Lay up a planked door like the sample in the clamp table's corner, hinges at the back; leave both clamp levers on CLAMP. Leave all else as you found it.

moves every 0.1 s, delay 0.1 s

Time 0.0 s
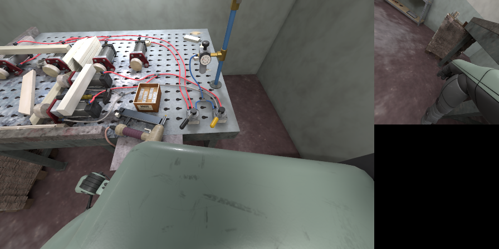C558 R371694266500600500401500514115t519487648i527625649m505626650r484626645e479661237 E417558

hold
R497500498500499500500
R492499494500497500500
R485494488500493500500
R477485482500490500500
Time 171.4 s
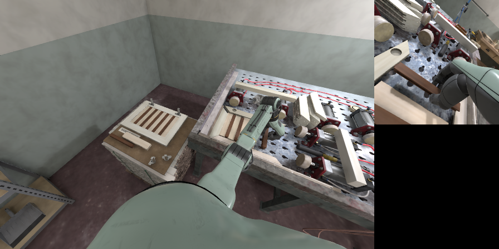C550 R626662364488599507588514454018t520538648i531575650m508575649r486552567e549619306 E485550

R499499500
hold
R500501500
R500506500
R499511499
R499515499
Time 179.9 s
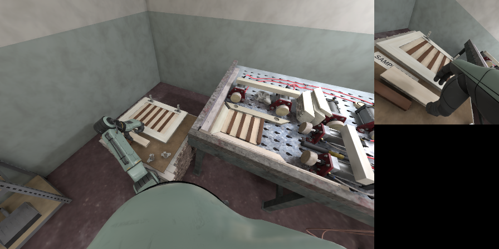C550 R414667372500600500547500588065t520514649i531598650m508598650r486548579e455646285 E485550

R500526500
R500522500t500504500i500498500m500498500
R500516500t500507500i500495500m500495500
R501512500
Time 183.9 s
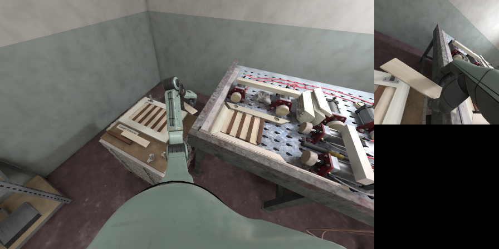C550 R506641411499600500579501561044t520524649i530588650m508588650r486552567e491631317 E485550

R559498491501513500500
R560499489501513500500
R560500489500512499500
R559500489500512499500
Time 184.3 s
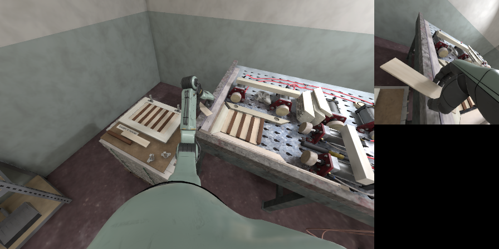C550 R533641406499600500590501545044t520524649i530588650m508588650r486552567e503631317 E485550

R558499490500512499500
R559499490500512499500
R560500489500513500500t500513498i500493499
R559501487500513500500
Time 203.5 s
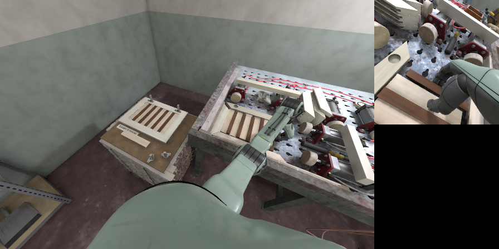C550 R633658365476593527583534456050t519522649i531590650m508591649r487548579e558615302 E485550

R492501504r500500501
R494500503
hold
hold
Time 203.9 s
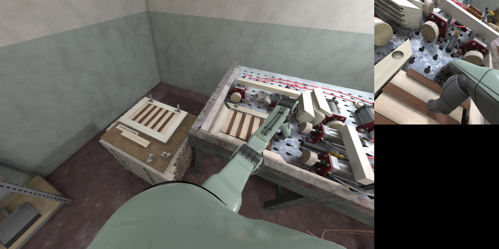C550 R631658366476593527583534456052t519522649i531592650m508592650r487548580e556616303 E485550

Ri499498500m500498500
hold
Rm500497500
R501496500i499497500
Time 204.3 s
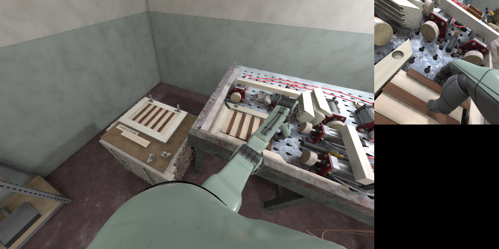C550 R631659366476593527583534456052t519522649i531592650m508593650r487548580e556616303 E485550

R503489498m500496500
R499477501500499500500i500497500
R491466506500498500500t500499500i501501500m500499500
R474472517499494500500t500495500i501506500m500505500
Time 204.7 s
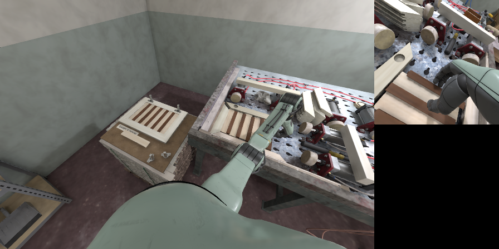C550 R629649367476593526584534457049t519521649i530589650m508589650r487548580e557613304 E485550

R457486527498491499500t500493500i500508500m500509500
R449495533498489498500i500506500
R447498534498489498500
R448497533499489498500
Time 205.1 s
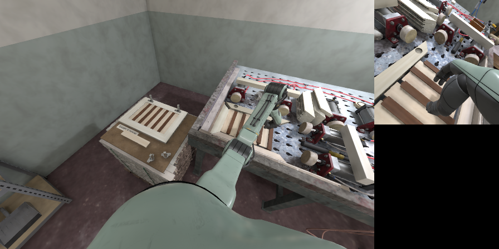C550 R609645380475595520590530470064t519515649i531597650m508598650r487548580e546616311 E485550

R449496533499489499500
R448497533499489499500
R448497532499489498500
R447497530499489498500
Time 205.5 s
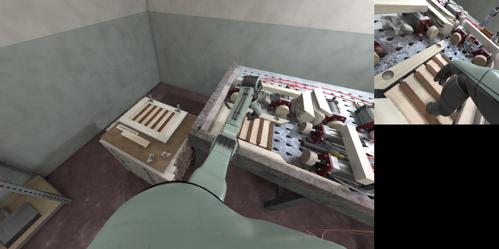C550 R586644395475596514595527485064t519515649i531598650m508598650r487548580e534617318 E485550

R445496527499489498500
R443496522499490498500
R441497519499489498500
R441497517499489498500
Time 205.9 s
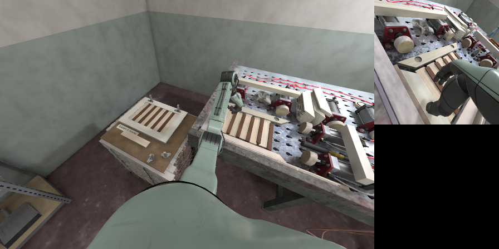C550 R561642405477597508597523501064t519515649i531598650m508598650r487548580e520618323 E485550

R442496516499489498500
R441497514500489499500
R440499512500489499500
R440500509500489498500
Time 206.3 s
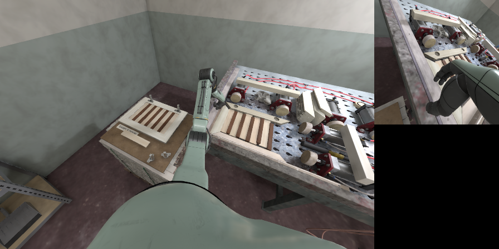C550 R534641412479598504597520517064t519515649i531598650m508598650r487548580e506620325 E485550

R440501506500489498500
R439502503500489498500
R439504499500489498500
R440508495500488498500
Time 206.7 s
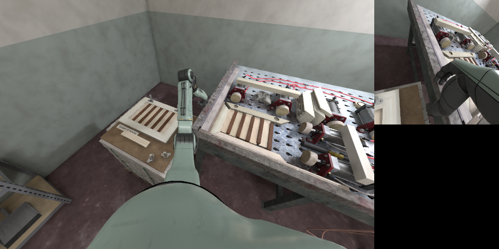C550 R507642413483599500593516533064t519515649i531598650m508598650r487548580e492623324 E485550

R441512492500488498500
R442514490500489498500
R442514489500489498500
R441514489500489498500
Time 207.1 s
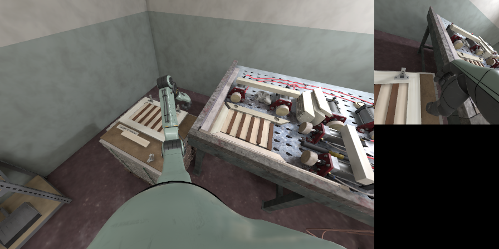C550 R481648409487599498586512549064t519515649i531598650m508598650r487548580e479629318 E485550

R441514489501489498500
R442515487501489498500
R443514484501489498500
R445514479501488498500
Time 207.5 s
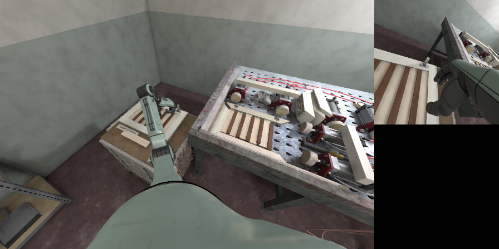C550 R455654404492600497577508563064t519515649i531598650m508598650r487548580e467633311 E485550

R447514474501488498500
R448514472501489498500
R448514471501489498500
R449515470501488498500
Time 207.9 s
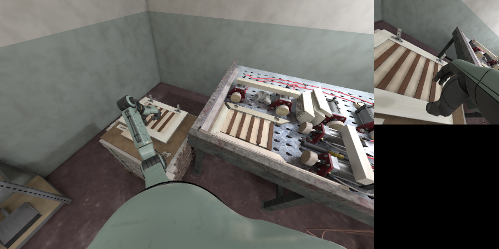C550 R432661392496600498565504576064t519515649i531598650m508598650r487548580e458638300 E485550

R449514471501488498500
R452513473501489499500
R456512475501491499500
R468509481501493499500
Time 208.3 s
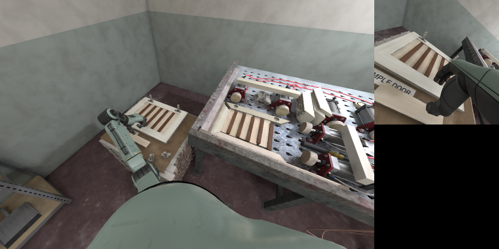C550 R410667380500600500551500586064t519515649i531598650m508598650r487548580e451641291 E485550

R480506488500495500500
R490503495
hold
hold
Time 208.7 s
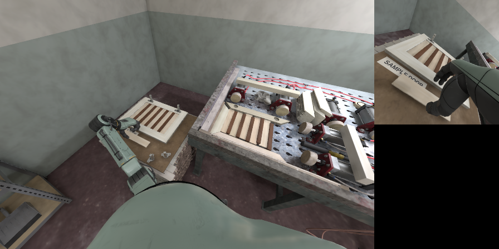C550 R404668377500600500547500588064t519515649i531598650m508598650r487548580e449641289 E485550

hold
hold
hold
R501505500
R501511499
